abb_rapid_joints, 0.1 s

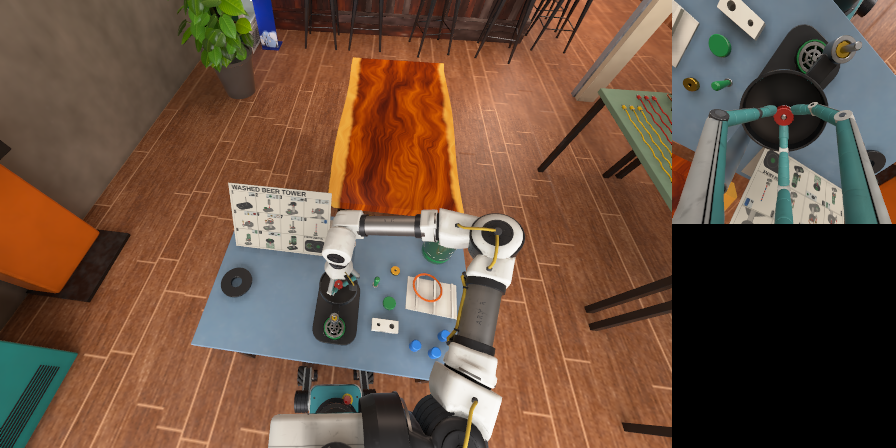R joints 112 27 -114 108 -79 71 166, 439 -19 185, 0 0 -100, 0 100 0, 24, tips 0 -19 199, 16 9 199, -16 9 199. Torso joints 303. Base. Camera 111 -8 1114, 53 -1 -85, -2 -100 0
MoveAbsJ [112.1,27.1,-113.7,108.0,-79.4,71.2,165.7], vmax, fine, tool0;
g_MoveTo 23.9;
Set_thumb [0.0,-18.5,198.8];
Set_index [15.9,8.7,199.2];
Set_middle [-16.2,8.8,199.0];
Set_torso [303.4];
Set_base [0.0,0.0,0.0];

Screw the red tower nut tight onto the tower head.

MoveAbsJ [114.1,26.3,-115.9,107.9,-77.5,69.4,172.2], vmax, fine, tool0;
g_MoveTo 8.9;
Set_thumb [0.0,-3.4,193.8];
Set_index [-3.6,-0.8,191.7];
Set_middle [1.4,-3.1,191.5];
Set_base [0.2,0.2,0.0];
